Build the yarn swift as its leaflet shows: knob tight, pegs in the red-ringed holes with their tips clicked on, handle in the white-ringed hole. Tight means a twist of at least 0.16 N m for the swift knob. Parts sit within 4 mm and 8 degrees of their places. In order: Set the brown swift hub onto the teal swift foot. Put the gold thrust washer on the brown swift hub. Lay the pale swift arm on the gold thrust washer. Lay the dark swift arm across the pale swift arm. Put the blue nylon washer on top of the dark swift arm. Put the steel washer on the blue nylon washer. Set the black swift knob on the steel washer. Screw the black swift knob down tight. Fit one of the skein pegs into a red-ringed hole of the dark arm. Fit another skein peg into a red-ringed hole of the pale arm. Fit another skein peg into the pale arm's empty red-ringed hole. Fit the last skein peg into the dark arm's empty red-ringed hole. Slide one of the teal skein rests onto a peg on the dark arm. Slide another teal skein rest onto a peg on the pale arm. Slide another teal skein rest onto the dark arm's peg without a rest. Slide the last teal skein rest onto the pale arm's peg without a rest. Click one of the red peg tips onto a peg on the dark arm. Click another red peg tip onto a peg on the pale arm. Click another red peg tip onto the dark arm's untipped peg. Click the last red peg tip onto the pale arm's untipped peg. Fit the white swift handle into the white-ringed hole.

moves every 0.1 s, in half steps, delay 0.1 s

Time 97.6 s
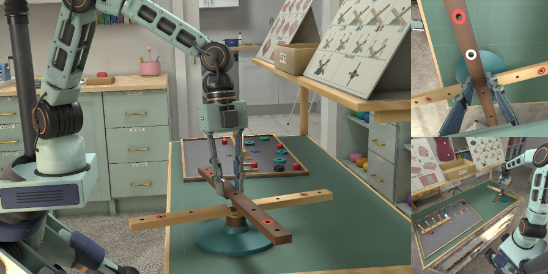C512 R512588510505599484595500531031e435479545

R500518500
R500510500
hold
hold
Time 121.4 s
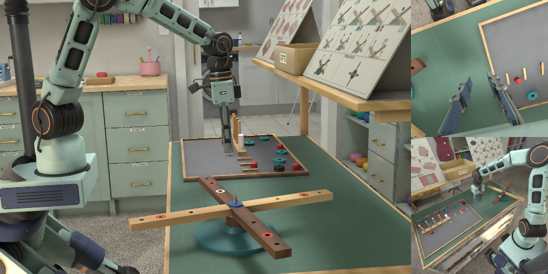C512 R514584595506600500497500600041e439477558

R505524607501492502500e557530529
R504522606502492504500e557532536
R505522607502492504500e556534543
R505524607501492502500e555536551
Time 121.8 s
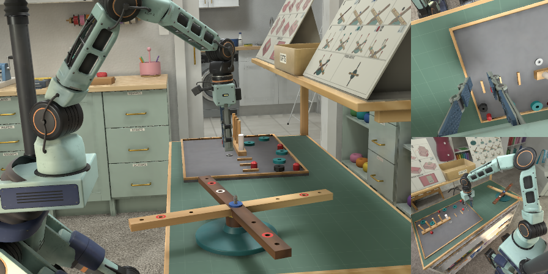C512 R515589619504600500490500600041e451483565

R505526607501492502500e551540557
R505530603501492502500e549544560
R506532605501492502500e546550564
R511534605501492502500e544556569
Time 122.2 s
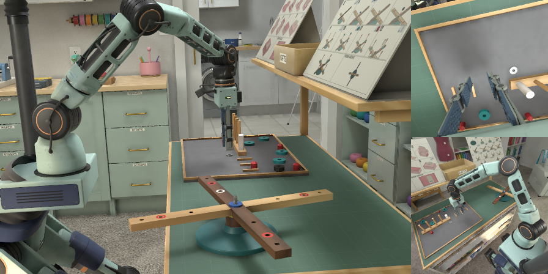C512 R515595642501600500484500599041e463492578

R511536600501492502500e538558570
R509532579501492502500
R507524553500494500500
R505512527
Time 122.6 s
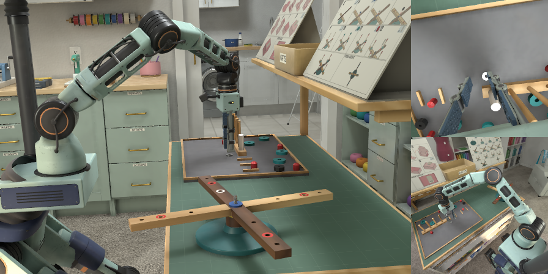C512 R517602662499600500479500598041e471505593

hold
hold
hold
R499508498
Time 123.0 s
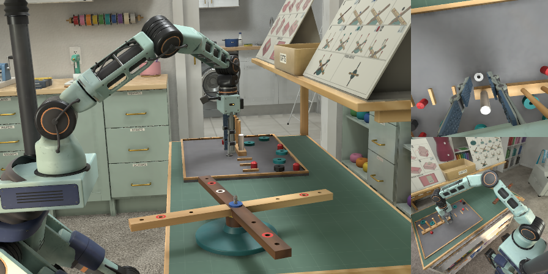C512 R517604666499600500477500597041e472507596

R499516498
R501518497
R500514500
hold
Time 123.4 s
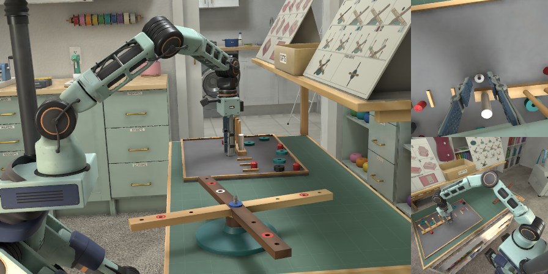C512 R517606665500600500477500597041e472507596

hold
R500500500500500500469
hold
hold
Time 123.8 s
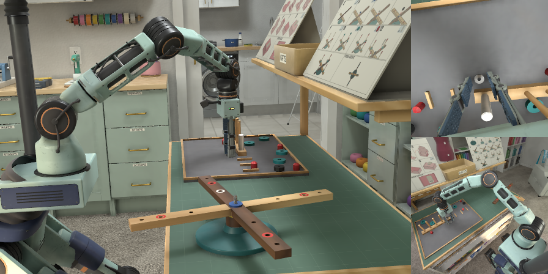C512 R517607665500600500477500597034e473508596

hold
hold
hold
hold
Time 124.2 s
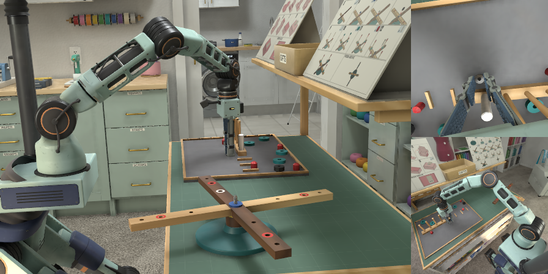C512 R517607665500600500477500597022e473508596

hold
R499482489
R496464475
R491454444501500502500
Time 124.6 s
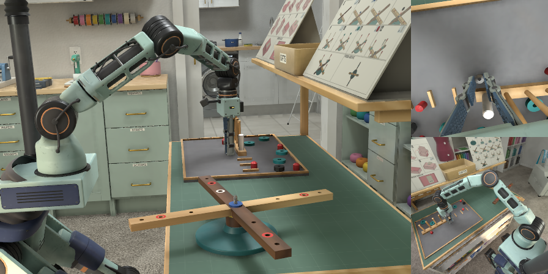C512 R517604663500600500477500597022e471505593

R490456415e475452430
R487460396e469450422
R487468392499502503500e464452424
R488474389e462458430
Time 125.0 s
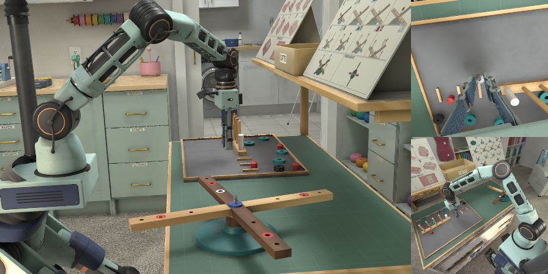C512 R515596645499600501478499597022e466497582

R491480390e460464435
R494482386e457466439
R495482388e456470444
R495482390e456476448
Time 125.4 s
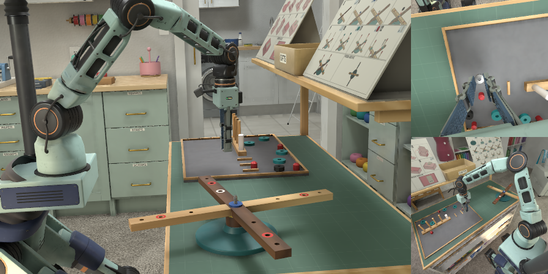C512 R514591618499600501478499598022e455486564

R498482386e456478453
R499482388e458480457
R499484388e459484460
R500486390e463488463
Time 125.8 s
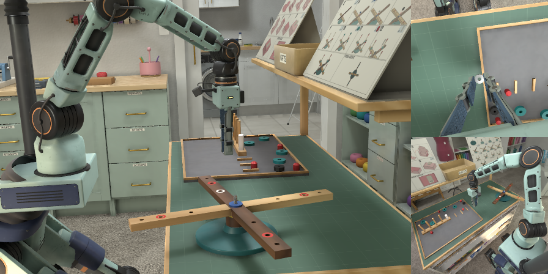C512 R514588597499600501478499598022e447482556

R500484386e464492465
R501484387e467494465
R502484389e468496469
R500484390e474498471
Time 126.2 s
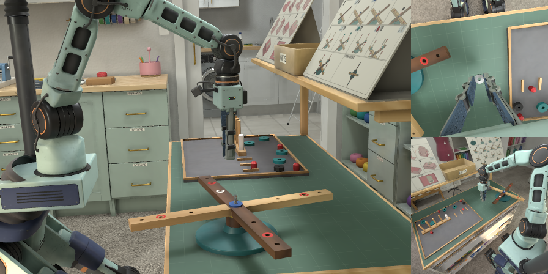C512 R514584570498600501478499598022e437480546

R499484388e475500468
R499486388e478504466
R498486386e481508467
R498488386497498499500e485510467
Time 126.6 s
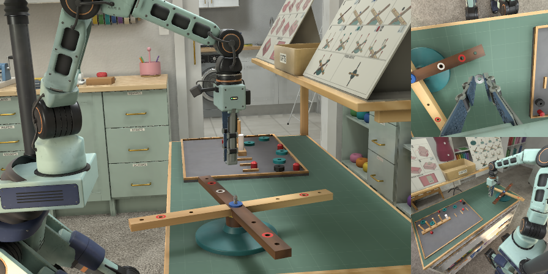C512 R514581549498600501478499598022e434480540

R499490388e488514463
R499496388
R499502388
R499508388499500498500
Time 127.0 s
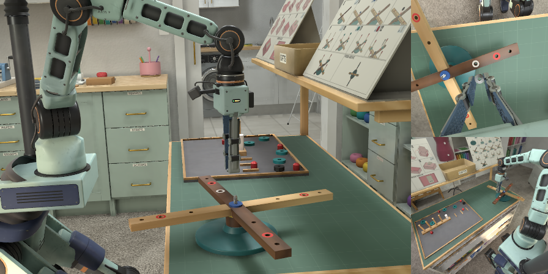C512 R515579521499600501477499597022e431485530

R500514394
R502516411
R501514436
R501506470
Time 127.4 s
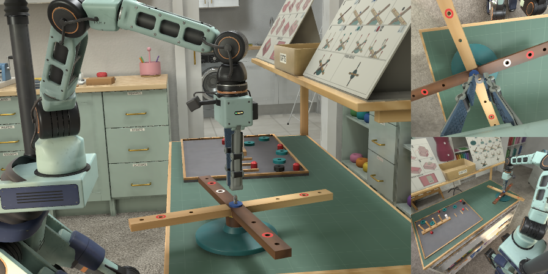C512 R515582502499600501477499597022e433491522

R500502491e497506490
Re496504493
hold
hold
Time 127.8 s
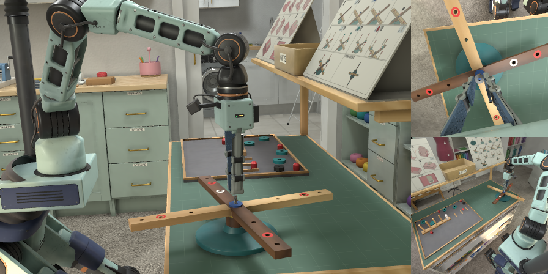C512 R515583501500600500477500597022e432492521

R500504500
R501508502
R501514502
R500516500
R500512500
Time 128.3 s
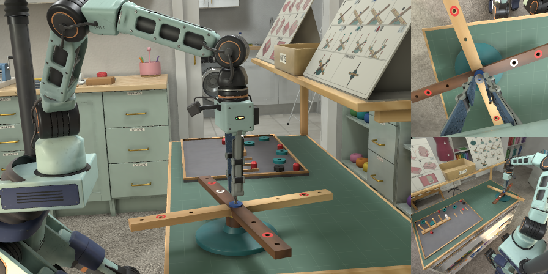C512 R515585501500600500477500597022e433492521

hold
hold
R500500500
R500502500
R500514500
